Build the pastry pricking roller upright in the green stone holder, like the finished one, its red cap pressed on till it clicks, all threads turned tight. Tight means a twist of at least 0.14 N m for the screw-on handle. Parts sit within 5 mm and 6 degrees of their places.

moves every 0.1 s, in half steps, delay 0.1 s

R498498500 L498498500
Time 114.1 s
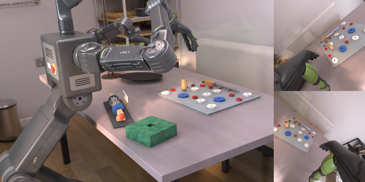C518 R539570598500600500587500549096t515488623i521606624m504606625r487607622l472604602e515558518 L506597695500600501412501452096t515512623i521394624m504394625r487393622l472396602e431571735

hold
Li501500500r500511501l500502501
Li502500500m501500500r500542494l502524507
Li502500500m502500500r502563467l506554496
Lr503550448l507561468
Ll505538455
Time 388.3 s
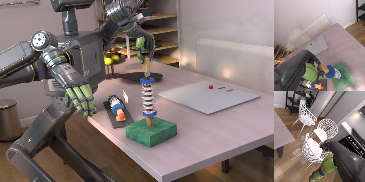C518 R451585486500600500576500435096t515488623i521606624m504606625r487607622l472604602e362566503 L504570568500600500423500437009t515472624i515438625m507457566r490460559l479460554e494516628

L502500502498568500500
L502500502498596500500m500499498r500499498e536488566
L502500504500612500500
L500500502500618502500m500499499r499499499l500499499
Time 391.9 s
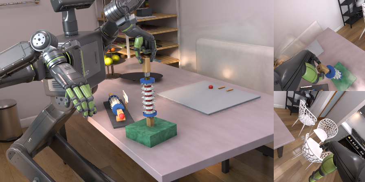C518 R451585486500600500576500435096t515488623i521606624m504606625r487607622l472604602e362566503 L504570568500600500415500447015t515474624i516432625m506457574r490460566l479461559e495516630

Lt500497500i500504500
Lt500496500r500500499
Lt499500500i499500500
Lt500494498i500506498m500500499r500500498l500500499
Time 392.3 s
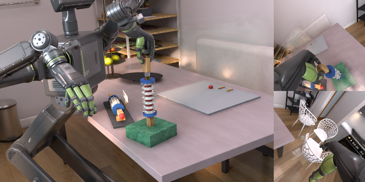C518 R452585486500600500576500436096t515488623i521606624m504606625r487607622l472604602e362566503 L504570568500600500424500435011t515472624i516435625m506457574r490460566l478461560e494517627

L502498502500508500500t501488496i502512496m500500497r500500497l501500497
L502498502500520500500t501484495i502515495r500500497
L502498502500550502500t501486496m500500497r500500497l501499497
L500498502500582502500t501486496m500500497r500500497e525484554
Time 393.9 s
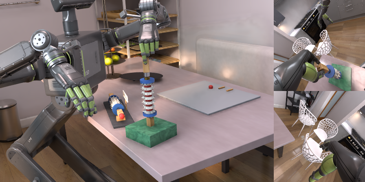C518 R452585486500600500576500435096t515488623i521606624m504606625r487607622l472604602e362566503 L504571568500600501521499598009t516470624i515436625m506455563r490458557l478459551e524543662

L498498502498604500500
L498498502498578500500
L498498504500546500500t500491498i502509498
L500498504500510500500t500499500i500502500
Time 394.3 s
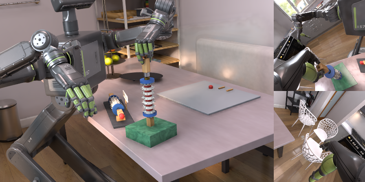C518 R452585486500600500576500435096t515488623i521606624m504606625r487607622l472604602e362566503 L504571567500600500576500565009t516470624i515436625m506455563r490458556l478459551e525553650

L500498504500474500500t500502500i500498500
L500498504500434498500t500504500i500496500
L500498504500408498500t500507500i500493500m500500502r500501501l500501501e504460566
L500498504500396500500t500507500i500493500m500501506r501503503l500501504e494436566
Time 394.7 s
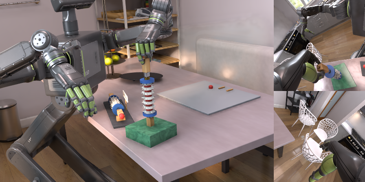C518 R452585486500600500576500436096t515488623i521606624m504606625r487607622l472604602e362566503 L504571568501600501547499589016t515475624i515432625m506455563r490458556l478459552e526550657

L500498502500396500500r500501506l500501503e481420551
L498498502500396500500m500500506r500501505l501502503
L498498502500398500500m500500506l501502503
L500498502500396500500r500500502l501501503
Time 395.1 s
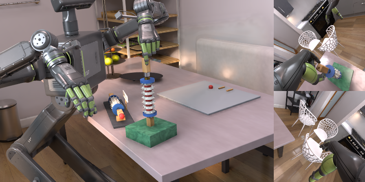C518 R451585486500600500576500435096t515488623i521606624m504606625r487607622l472604602e362566503 L504571568501600501482499598023t515479624i515427625m506456570r490460562l478461555e522537664

L502498502500390502500m500500503r500500502e449418457
L502498502500386500500r500500502l501500502
L502498502500384500500r500500502l500500502
L500498502500384500500r500500502e433452412
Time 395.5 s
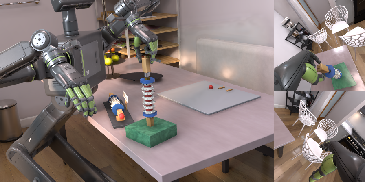C518 R452585486500600500576500436096t515488623i521606624m504606625r487607622l472604602e362566503 L504571568500600501416500555023t515480624i515427625m506456574r490460564l479461558e512521656

L502498502500382500500t500498500i500501500
L500498504502382500500t500489500i500510500
L500500504502384500500
L500500502502406500500t500499500i500501500
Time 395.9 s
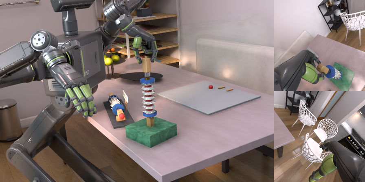C518 R451585486500600500576500435096t515488623i521606624m504606625r487607622l472604602e362566503 L504570568500600500404500472015t515474624i515432625m506456574r490460566l478461559e499514638

L500500502500434500500t501495499i501504499m500500499r500499499l501499499
L500500504500464500500t501489497i501510497m500500497r500500497l501500497
Lt501483495i502516495r500500497l501500497
Li502514496m500500497r500500497l501500497
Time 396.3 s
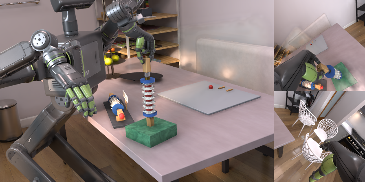C518 R452585486500600500576500436096t515488623i521606624m504606625r487607622l472604602e362566503 L504571568500600500424500435009t515470624i516436624m506456572r490460563l479461557e494516627

Lm500500497r500500497l501500497
Lm500500497r500500497
L500498502500508500500m500500497r500500497l500500498
L500498502500518500500m500500497r500499497l500500498
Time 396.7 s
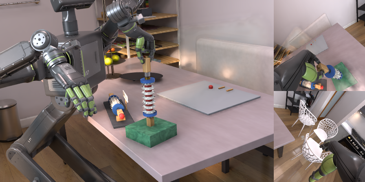C518 R451585486500600500576500436096t515488623i521606624m504606625r487607622l472604602e362566503 L504571568500600500423500437008t515469623i516436625m506456568r490460560l479461554e494516627

L502498502498546502500
L502500502498580502500m500500497r500499498l500499498
L502500502500602500500
L500498502500612500500e549504581
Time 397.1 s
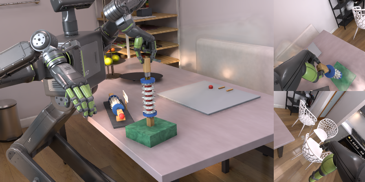C518 R451585486500600500576500435096t515488623i521606624m504606625r487607622l472604602e362566503 L504571568500600500404500474008t515469623i516436625m507456565r490459558l479460552e498515634

L500500502498616502500m500499498r499499499l500499499
L500500502498618502500
L500500500498618500500e563554582
L500500500500616500500r500498499l500499500
